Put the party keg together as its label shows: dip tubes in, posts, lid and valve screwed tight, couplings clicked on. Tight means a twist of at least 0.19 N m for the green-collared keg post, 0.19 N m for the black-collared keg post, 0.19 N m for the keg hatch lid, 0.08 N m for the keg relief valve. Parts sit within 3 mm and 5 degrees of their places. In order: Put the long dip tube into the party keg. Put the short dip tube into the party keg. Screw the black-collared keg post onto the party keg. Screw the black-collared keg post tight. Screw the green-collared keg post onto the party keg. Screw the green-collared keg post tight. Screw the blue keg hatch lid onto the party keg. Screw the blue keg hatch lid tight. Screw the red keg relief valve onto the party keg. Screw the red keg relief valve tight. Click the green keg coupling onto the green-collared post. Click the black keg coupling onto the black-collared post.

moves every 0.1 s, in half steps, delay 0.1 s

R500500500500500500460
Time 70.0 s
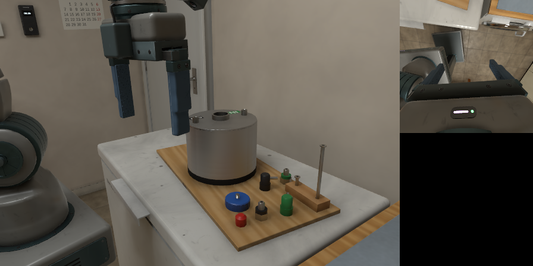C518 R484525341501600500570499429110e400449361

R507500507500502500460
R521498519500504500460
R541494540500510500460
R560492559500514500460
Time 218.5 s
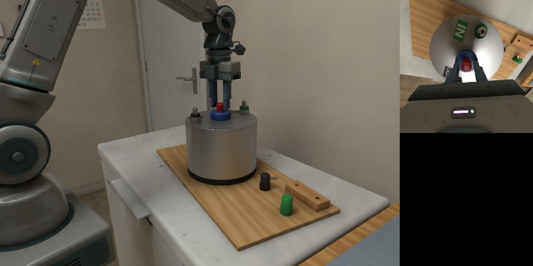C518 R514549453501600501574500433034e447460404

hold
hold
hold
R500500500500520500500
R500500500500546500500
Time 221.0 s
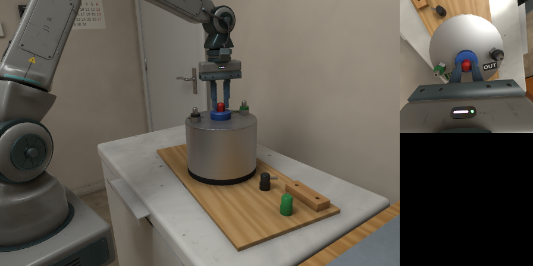C518 R514549453501600500401501485022e439462415

R500500500500516500500
R500500500500510500500
R500500500500506500500
R500500500500506500500
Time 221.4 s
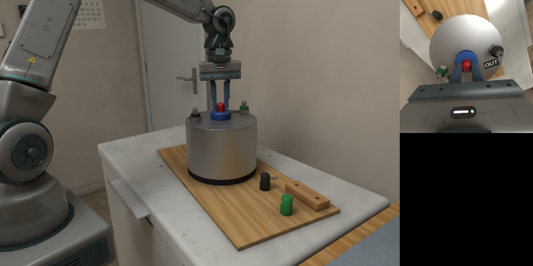C518 R514549453501600500400501495022e439463416

R500500500502508500500
R500500500502508500500
R500500500500506500500
R500500500500506500500
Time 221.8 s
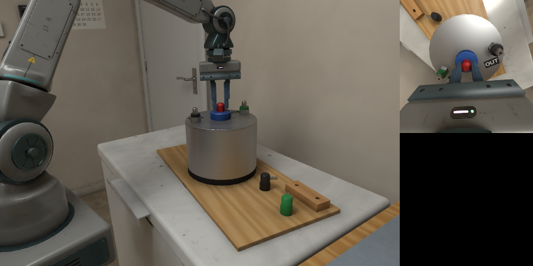C518 R514549453501600500400501500022e438463416

R500500500500508500500
R500500500500508500500
R500500500500498500500
R500500500500496500500
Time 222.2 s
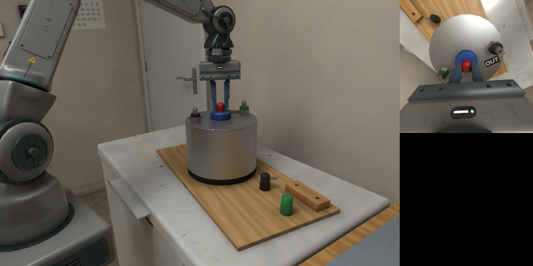C518 R514549453501600500400501504022e438463416

hold
hold
hold
R500500500500500500514
hold
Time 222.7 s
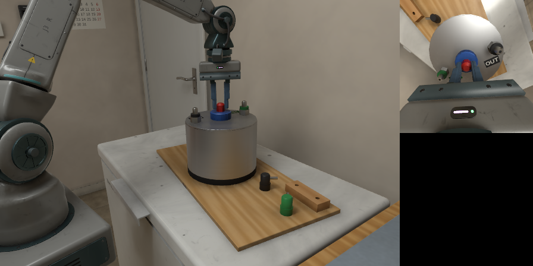C518 R514549453501600500400501502031e438463416

hold
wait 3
R500496500
R500484500
R502468498
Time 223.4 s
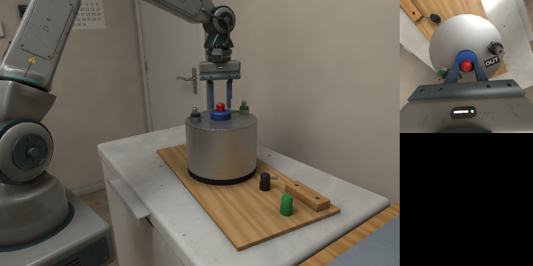C518 R514548453501600500400501502036e438462416

R506448489
R514434475500504500500
R530462449500508500500
R545506424500512500500
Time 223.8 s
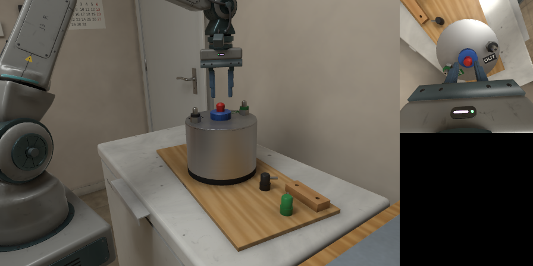C518 R515538451501600500400501503036e438461413

R551532411500514500500
R552536409500514500500
R549538411500514500500
R549544415500512500500
